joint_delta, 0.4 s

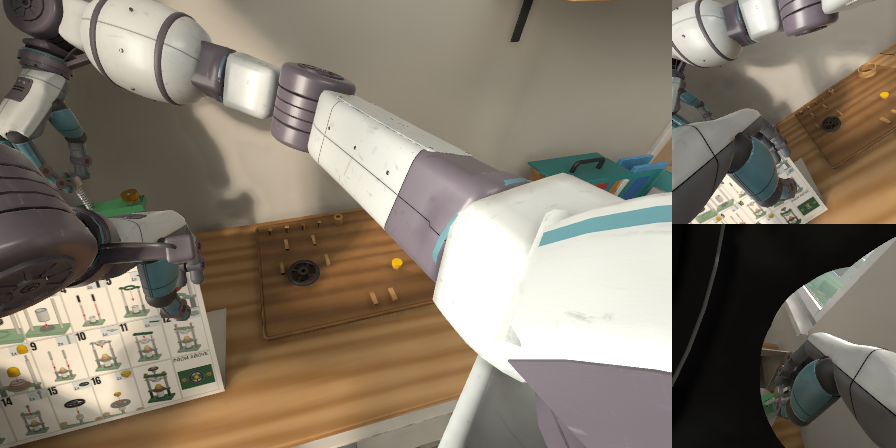R joints 112 29 -69 60 114 -94 -74, 843 -134 344, 1 2 -100, -31 95 2, 18, tips 21 37 153, 34 75 155, 9 75 154. L joints 96 21 -66 132 54 -96 57, 499 -133 296, 0 0 -100, -76 65 0, 36, tips 22 -30 153, 33 -86 155, 9 -86 154. Torso joints 454. Base. Head -52 42. Camera 181 -65 639, 46 -59 -66, -79 -62 0

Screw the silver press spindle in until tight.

R508620447713383771972485t503523493i498488496m500491496 L502499501500502498500499t501500500i500500500m500500500 T499
